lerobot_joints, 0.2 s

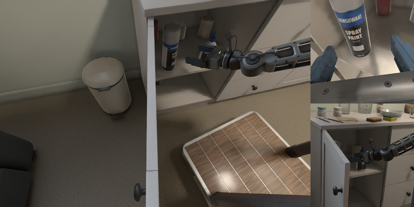R joints -71 -33 15 92 -98 -29 -60, 627 133 135, 87 39 -31, 41 -91 0, 94. Torso joints 309. Camera 241 504 554, 47 -22 -85, -43 -90 -1
{"j1.pos": -71.3, "j2.pos": -33.3, "j3.pos": 15.5, "j4.pos": 92.0, "j5.pos": -98.0, "j6.pos": -29.1, "j7.pos": -60.3, "grip.pos": 100, "t1.pos": 309.3}

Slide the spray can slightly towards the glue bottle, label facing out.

{"j1.pos": -75.3, "j2.pos": -32.8, "j3.pos": 20.7, "j4.pos": 91.8, "j5.pos": -98.1, "j6.pos": -21.0, "j7.pos": -60.5, "grip.pos": 100, "t1.pos": 309.3}
